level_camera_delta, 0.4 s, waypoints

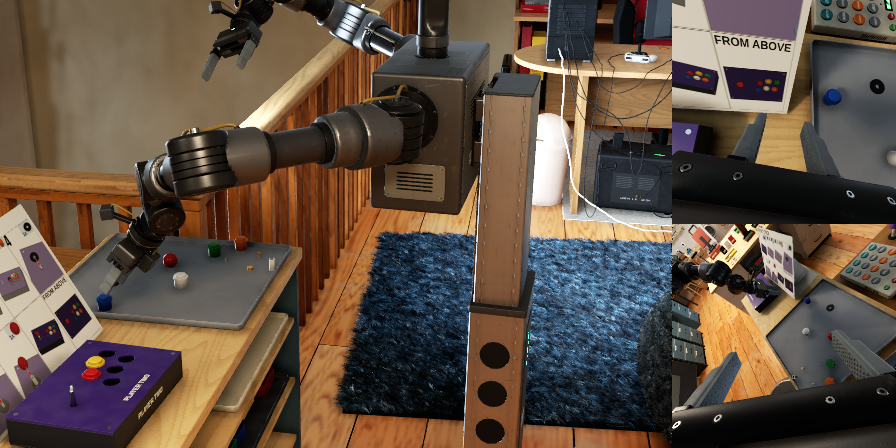R -262 486 2285, -30 57 -77, -75 36 56, 110. L -438 802 1788, -55 81 20, 35 0 94, 42. Camera 1784, 0 36 93, 100 0 0

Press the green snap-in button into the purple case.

R500500500 L526506658500533500500
